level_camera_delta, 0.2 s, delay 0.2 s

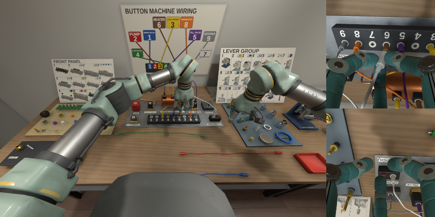R 342 412 372, 4 99 13, -88 -2 48, 23, tips 0 -20 146, 17 10 146, -17 9 147. L 103 417 454, 7 99 13, -86 13 -50, 9, tips 0 14 144, 9 -7 144, -10 -7 145. Base. Head 0 42. Camera 549, 0 68 73, 100 0 0

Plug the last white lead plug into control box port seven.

R512493450486468480501t500500500i500500500m501500499 L513521518511486483491t500496498i484503492m517505490 B500500500 E500500
